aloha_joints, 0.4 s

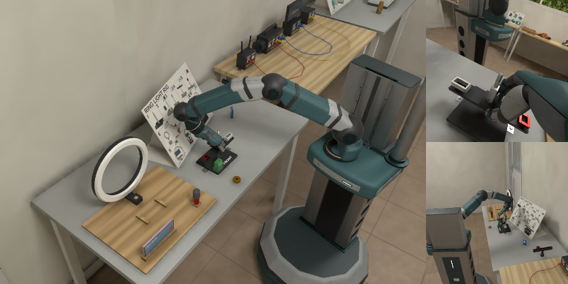R joints 48 56 64 99 -143, 367 -391 72, -35 -15 -92, -22 97 -7, 32, tips 15 24 124, 21 71 126, 4 71 125. Torso joints 519. Base. Camera 1218 486 1148, -52 -55 -65, -74 67 3
[0.838, 0.976, 1.117, 1.723, -2.492, 0.33, 0.015, 0.024, 0.124, 0.021, 0.071, 0.126, 0.004, 0.071, 0.125, 0.519, 0.000, 0.000, 0.000]

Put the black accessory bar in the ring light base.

[0.839, 0.977, 1.117, 1.723, -2.492, 0.53, 0.015, 0.014, 0.124, 0.021, 0.079, 0.126, 0.004, 0.079, 0.125, 0.519, 0.000, 0.000, 0.000]
